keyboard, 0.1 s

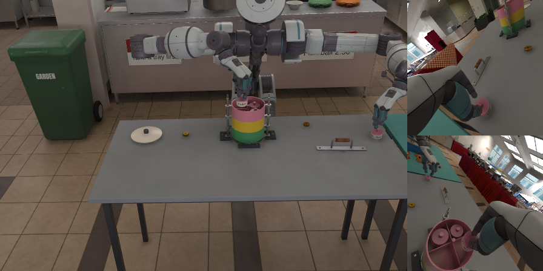R 136 762 1562, 3 100 -4, 62 -5 -78, 2, tips 22 41 153, 25 70 155, 8 56 79. L 753 927 1550, -4 100 -3, 73 5 68, 11, tips 22 -36 154, 23 -80 155, 9 -54 93. Camera 1001, -2 53 85, 100 4 0

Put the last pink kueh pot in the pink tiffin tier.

R> x2
